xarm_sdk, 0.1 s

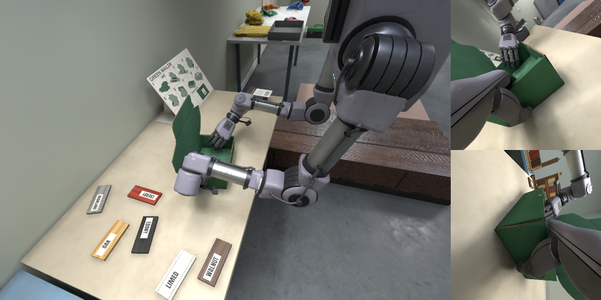R 484 -78 22, 61 16 -78, -8 99 14, 19, tips 15 29 125, 22 63 125, 5 63 125, -12 63 121, -32 64 110. L 466 153 21, 13 -12 -98, -7 99 -13, 18, tips 15 -40 122, 23 -73 124, 5 -73 124, -13 -72 121, -34 -74 110. Base. Camera 199 642 714, 23 -69 -68, -97 -25 -7
right.set_servo_cartesian([483.8, -78.1, 21.9, 170.1, 37.8, 178.5])
right.set_gripper_position(167)
right.move_thumb(14.8, 28.9, 124.9)
right.move_index(21.9, 62.8, 125.2)
right.move_middle(5.0, 62.8, 125.1)
right.move_ring(-12.2, 63.2, 121.3)
right.move_little(-31.7, 64.2, 109.6)
left.set_servo_cartesian([466.0, 153.3, 21.1, -172.2, 6.9, -174.9])
left.set_gripper_position(156)
left.move_thumb(14.9, -40.5, 121.9)
left.move_index(22.9, -73.1, 124.4)
left.move_middle(5.0, -73.0, 123.9)
left.move_ring(-13.1, -72.4, 120.7)
left.move_little(-33.8, -74.3, 109.7)
base.move(0.0, 0.0, 0.0)

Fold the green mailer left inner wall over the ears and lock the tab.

right.set_servo_cartesian([483.7, -76.7, 21.2, 169.8, 38.0, 178.4])
right.set_gripper_position(40)
right.move_thumb(15.8, 32.7, 124.2)
right.move_index(22.0, 62.6, 125.2)
right.move_middle(5.0, 63.0, 125.3)
right.move_ring(-11.8, 63.3, 121.3)
right.move_little(-31.4, 64.3, 109.6)
left.set_servo_cartesian([466.1, 151.1, 21.5, -172.1, 6.9, -174.9])
left.set_gripper_position(0)
left.move_thumb(19.8, -69.7, 106.9)
left.move_index(22.1, -60.4, 121.7)
left.move_middle(5.0, -64.1, 122.1)
left.move_ring(-13.2, -68.3, 120.0)
left.move_little(-33.9, -73.7, 109.8)
base.move(-0.2, 0.0, 0.0)
